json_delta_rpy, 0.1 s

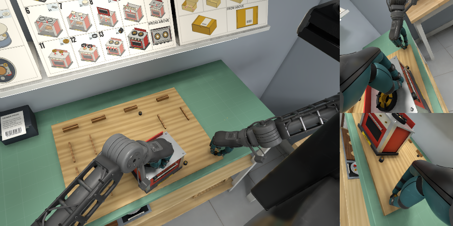R 319 -211 35, 7 5 -100, 77 63 9, 3, tips 14 32 125, 16 57 127, 7 44 68, -10 42 60. L 350 32 141, 1 -5 -100, -11 99 -5, 0, tips 15 -41 123, 23 -48 125, 6 -49 124, -10 -42 58. Base. Camera 113 222 798, 48 -39 -79, -55 -83 9

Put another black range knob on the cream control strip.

{"right": {"position": {"x": -0.1, "y": 6.6, "z": 3.3}, "rotation": {"roll": -0.6, "pitch": -2.8, "yaw": 0.8}, "grip": 0.00}}
